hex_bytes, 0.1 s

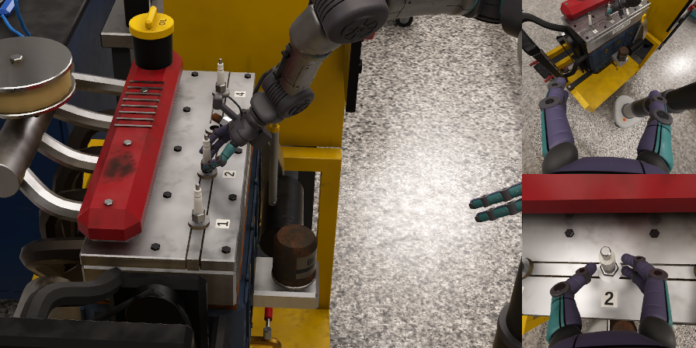R -73 760 1097, -70 71 -2, -4 -2 100, 26, tips 0 -19 96, 8 18 97, -8 18 96. L 270 537 720, -49 65 58, 75 -1 66, 83, tips 0 50 96, 8 -49 97, -8 -49 97. Camera 789, 1 58 81, 100 -1 0

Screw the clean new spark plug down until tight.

7F97FE80D81972A810AFA800800800800800800800800800800800800800800800000800800800800800800800800800
